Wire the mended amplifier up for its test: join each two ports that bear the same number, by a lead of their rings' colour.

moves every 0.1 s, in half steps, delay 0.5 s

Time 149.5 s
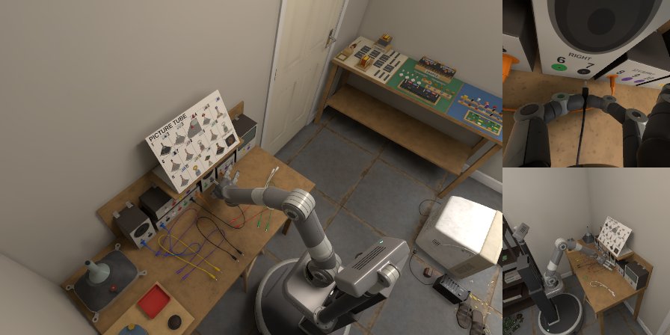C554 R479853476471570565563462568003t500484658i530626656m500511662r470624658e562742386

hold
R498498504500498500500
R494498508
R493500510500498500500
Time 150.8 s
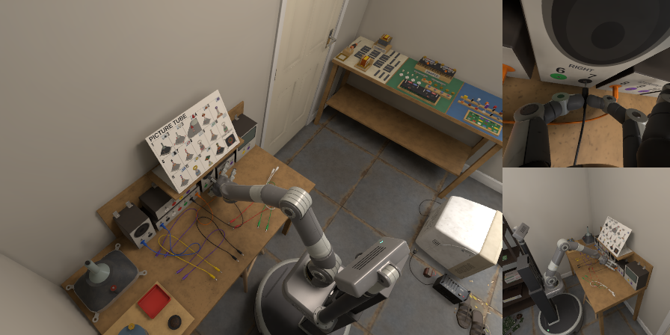C554 R476854480469570564560463571003t500484658i530626655m500511662r470624658e560744390

R491498508
R490498509
R491496508
hold
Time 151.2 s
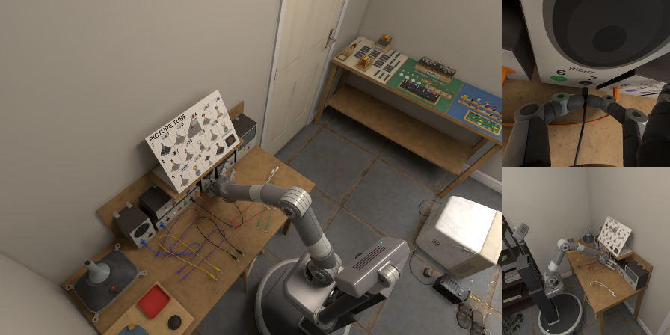C554 R475854480468570564560463571003t500484658i530626655m500511662r470624658e560745390

hold
hold
R494496505
R491496508
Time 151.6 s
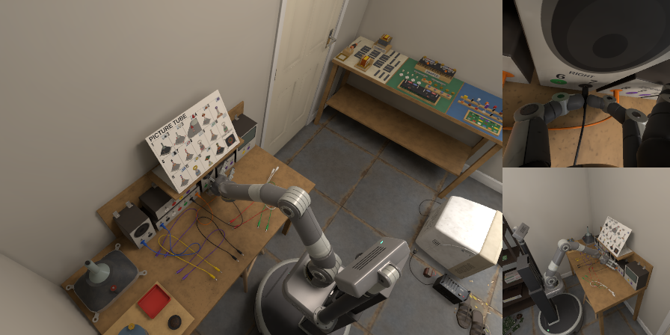C554 R474854481469571563560463571003t500484658i530626655m500511662r470624658e559745391

R491496508
R491496505
hold
hold
R494498505t500513492m500479486
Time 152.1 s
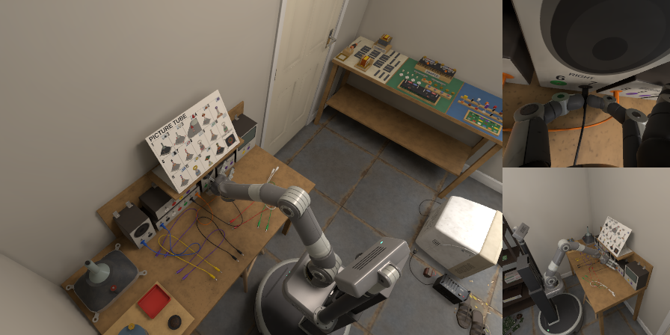C554 R474854482469571563560463571003t500484658i530626655m500511662r470624658e559746391

R496500504t500500499m500499500
R497500503t500498500m500501500
R500500500t500497500m500503500
R505498493t500496500m500505500
R509490486t500493500m500510500
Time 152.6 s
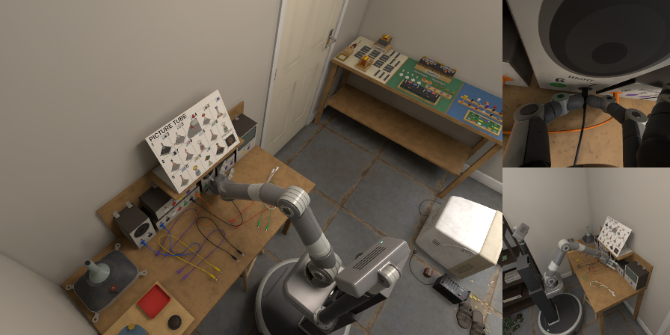C554 R473854482469571564560463571003t500484659i530626655m500511662r470624658e559746392

R515476475t500493500i500499501m500510499r500501499
R523466466t500496500
R523464460m500503499
R521466461t500500499i500499501
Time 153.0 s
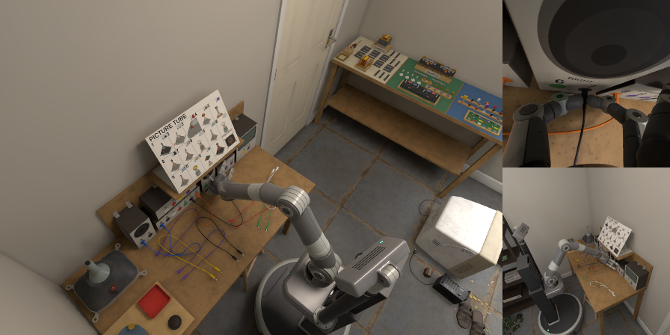C554 R473854482469570564560463571005t500482658i530626655m500511662r470624658e559746392

R517474471m500500499
R511484482
R505494493
hold
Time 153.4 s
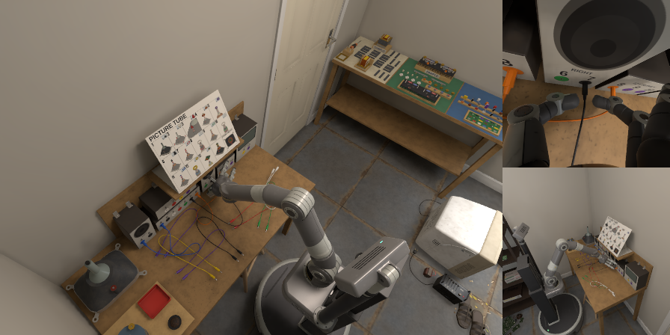C554 R476850478468570564560463571021t500476659i530626656m500520661r470624658e563742387

hold
hold
R507494493500498500500t500501500m500498499r500501499
R518486484499492501500t500503499i500497502m500494498r500499501
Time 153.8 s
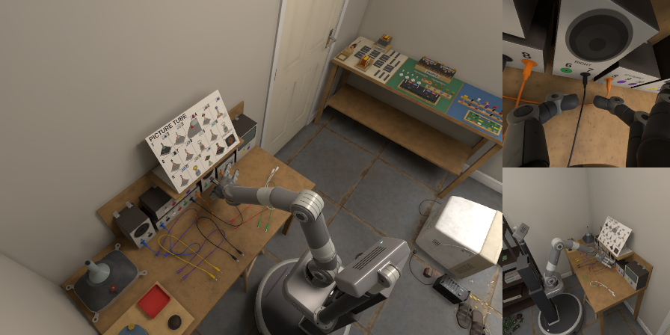C554 R480843471468570564560463571023t500476657i530625657m500522660r470623658e569737382

R536484475497476503500t500501500i500499500m500498499r500501499
R551488470494462503500i500501499m500501501r500502498
R541494476496468501500t500500501
R522498488497482500500r500503497
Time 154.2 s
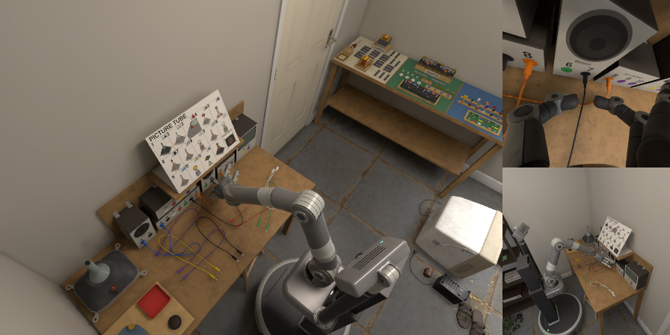C554 R480843471469570564560463571023t500476657i530625657m500522660r470623658e569737382

R509504492497488500500
R510502496499490501500
R512502495499490501500
R510502493497490500500
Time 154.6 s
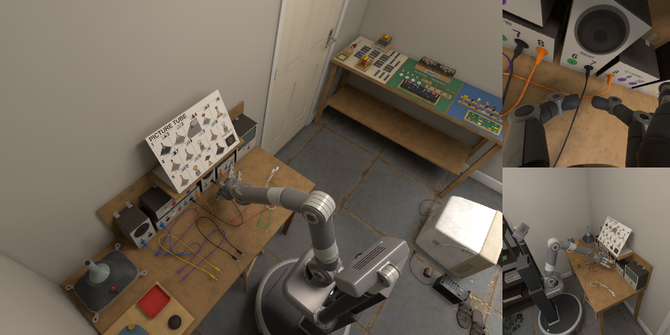C554 R487841465458571556548465581018t500477657i530623658m500519659r470622659e580732379

R512502495497490500500
R512504495497492500500
R509502495499490501500
R509500495499490501500
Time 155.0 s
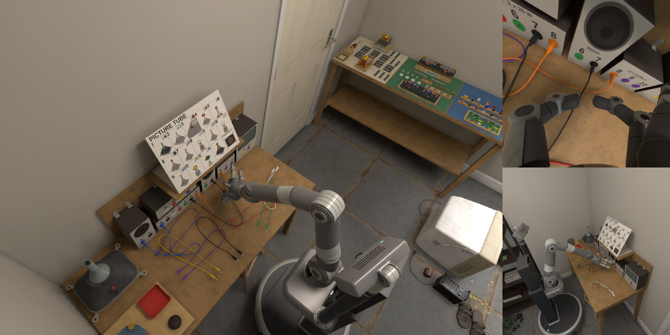C554 R491840463451571550538466586020t500477658i530625657m500521660r470622659e586731379

R512504495497492500500
R510504493497490500500
R510500496499490501500e534506523
R513500496499488501500e540508526
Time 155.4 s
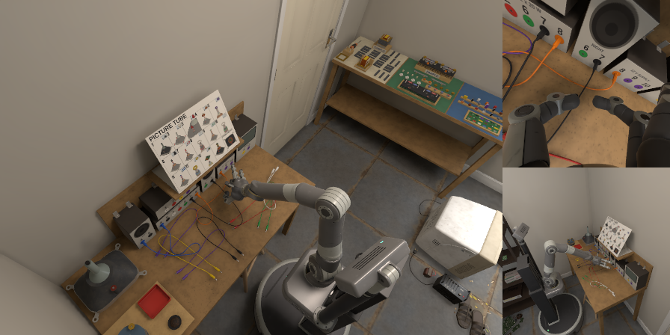C554 R493840462448572546532467589020t500477658i530625657m500521660r470622659e592731382

R513502491497486500500e551512535
R519502494497486500500e558516539
R517502492496484501500e559518541
R516502494496484501500e558522539
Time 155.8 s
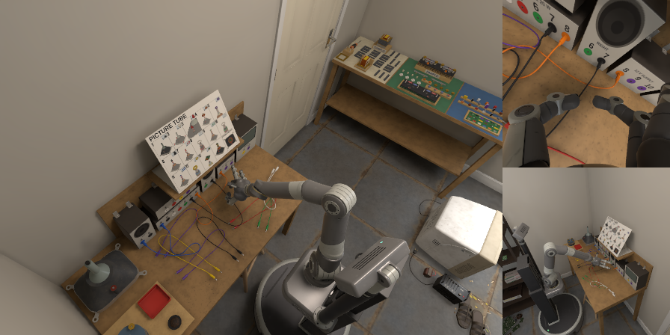C554 R495841460445573541526469591020t500477658i530625657m500521660r470622659e599732387

R516502494497484500500e556524538
R517500492499484501500
R519502491497484500500
R529504487494476500500e577546549
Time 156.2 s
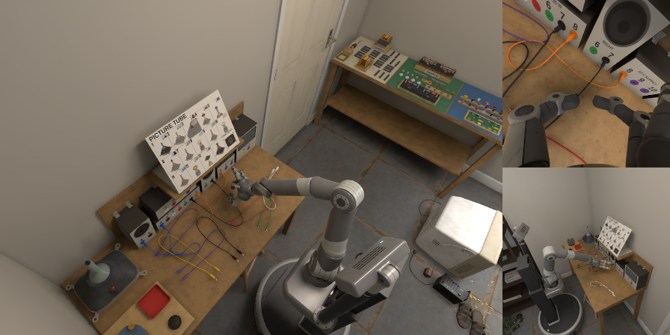C554 R499841459441573534517470594020t500477658i530625657m500521660r470622659e609734393

R538504482494464500500e597566558
R548504481494458500500e595574554
R552506477492454500500e584576548
R557506470490450498500
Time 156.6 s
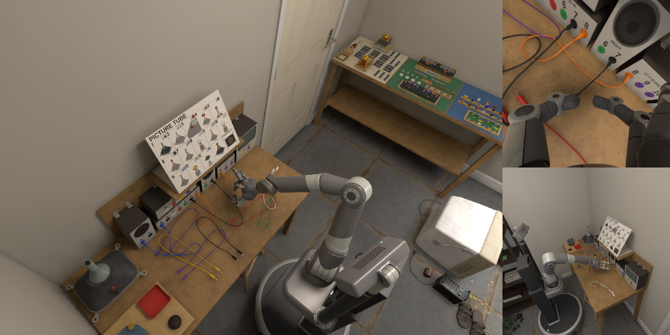C554 R502841457437573526506471596020t500477658i530625657m500521660r470622659e621739401

R562506467490444495500
R567508466490440495500
R567510463490440493500
R571512462492440491500
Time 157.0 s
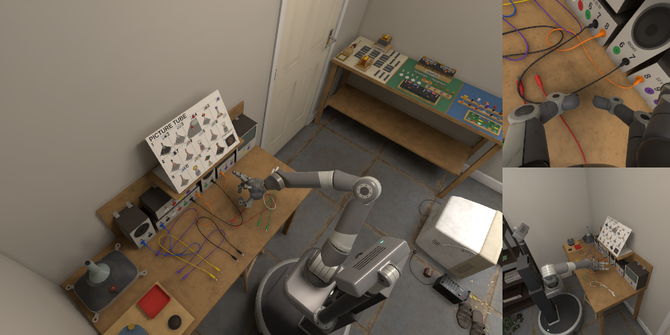C554 R510842453433574508482474595020t500477658i530625657m500521660r470622659e639751412

R564514460492442491500
R557518461493446493500
R540522466495460494500
R520524474497478494500
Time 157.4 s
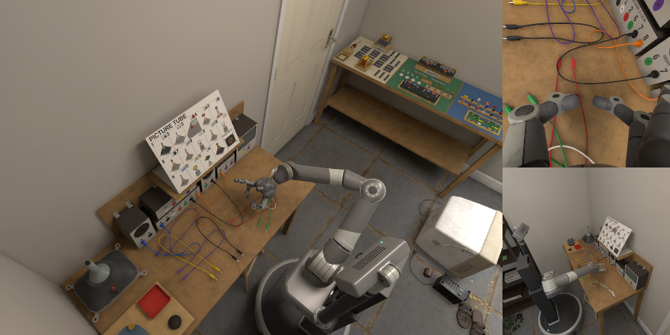C554 R524843446438575477445480581020t500477658i530625657m500521660r470622659e654768421

R505518485499490496500
R500508494
hold
hold
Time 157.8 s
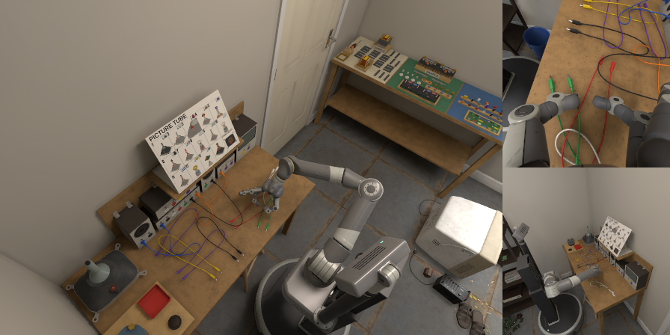C554 R539845437457576451416486552020t500477658i530625657m500521660r470622659e654775426

R499504499499498499500
R497508497
R495516494500498500500
R495524491501496499500e497514511
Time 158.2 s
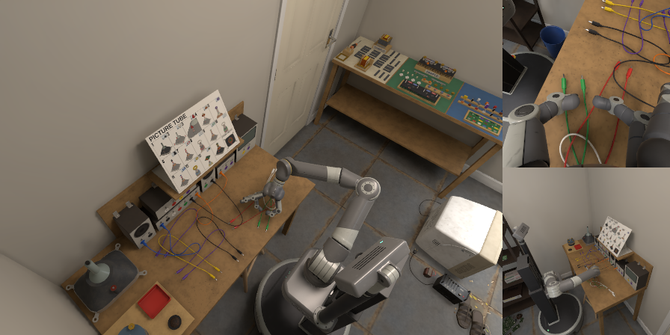C554 R541849433464576445410488543020t500477658i530625657m500521660r470622659e653776428

R493530490501496499500e494516514
R492532488500496500500
R493534490500496500500
R495534491
